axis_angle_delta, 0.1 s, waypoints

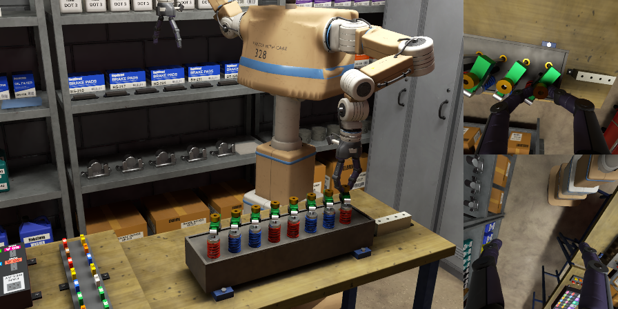R 311 -354 1334, 0 0 -100, 0 100 0, 126, tips 0 -74 146, 0 74 147. L 306 467 995, 0 0 -100, -99 15 0, 19, tips 0 18 146, 0 -18 146. Base. Camera 1452 1135 1582, -66 -66 -35, -71 71 0

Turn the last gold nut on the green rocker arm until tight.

right position: 0.0 0.0 0.0
left position: 0.1 0.0 0.1; rotation: 0.01 0.00 -1.00 42.4; gripper: 0.5; thumb: 0.0 -1.6 -0.6; index: 0.0 2.2 -0.9
base: -0.1 0.0 0.0
